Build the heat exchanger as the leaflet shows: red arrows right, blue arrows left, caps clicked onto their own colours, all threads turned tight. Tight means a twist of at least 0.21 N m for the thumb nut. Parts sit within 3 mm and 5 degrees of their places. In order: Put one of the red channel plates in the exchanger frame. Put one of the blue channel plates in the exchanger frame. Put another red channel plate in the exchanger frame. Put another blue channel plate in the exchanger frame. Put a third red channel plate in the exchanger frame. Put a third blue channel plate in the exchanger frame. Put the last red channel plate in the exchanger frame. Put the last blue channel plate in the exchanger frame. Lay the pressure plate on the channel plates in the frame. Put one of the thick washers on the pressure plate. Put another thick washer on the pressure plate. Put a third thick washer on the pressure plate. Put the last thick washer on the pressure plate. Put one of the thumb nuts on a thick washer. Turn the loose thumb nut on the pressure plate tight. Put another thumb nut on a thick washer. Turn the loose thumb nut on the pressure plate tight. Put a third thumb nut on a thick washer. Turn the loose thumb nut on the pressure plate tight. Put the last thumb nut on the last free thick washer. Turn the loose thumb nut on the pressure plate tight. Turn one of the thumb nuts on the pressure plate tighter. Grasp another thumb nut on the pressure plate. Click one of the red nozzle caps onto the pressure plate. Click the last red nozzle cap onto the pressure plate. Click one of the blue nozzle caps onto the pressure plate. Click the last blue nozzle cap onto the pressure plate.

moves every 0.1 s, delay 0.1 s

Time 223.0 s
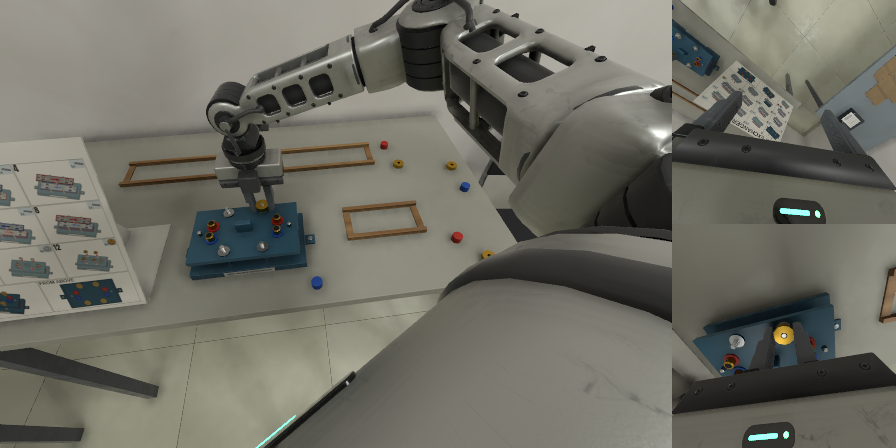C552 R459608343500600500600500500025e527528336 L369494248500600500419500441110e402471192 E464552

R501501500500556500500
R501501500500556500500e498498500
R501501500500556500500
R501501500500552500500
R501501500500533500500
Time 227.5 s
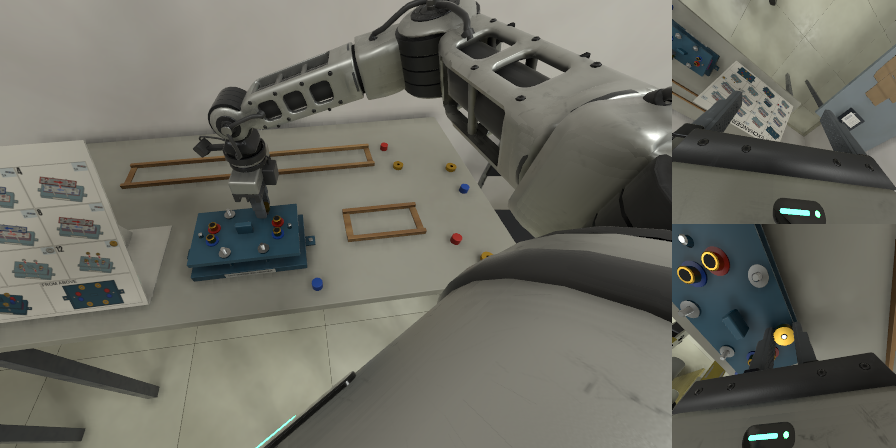C552 R459613350499600500514500599025e527533342 L367499257500600500418500443110e398474200 E464552

R502500500499556500500
R502500500499557499500e499497500
R502500500499557499500
R502500499500556500500
R502500499500556500500
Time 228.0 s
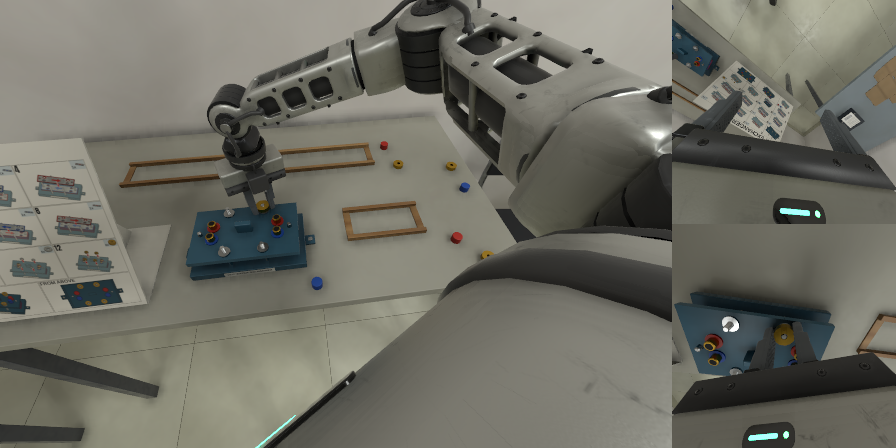C552 R459609343500600500592500540025e527529336 L369495248500600500419500441110e402471192 E464552

R501500499499556500500
R501500499499556500500
R501500499499556500500e500496500
R501500499500556500500
R501500499500556500500
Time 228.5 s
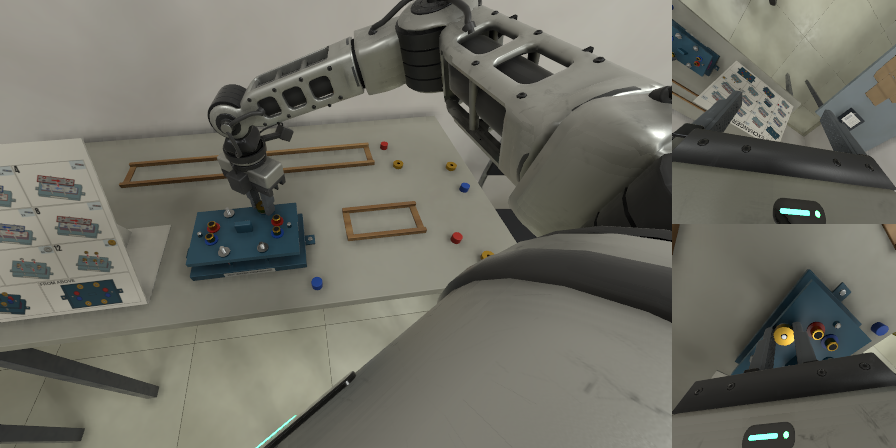C552 R460609343500600500582500442025e527528336 L369495248500600500419500441110e401471192 E464552

R500500499500552500500
R500500500500533500500
hold
R500500500
hold
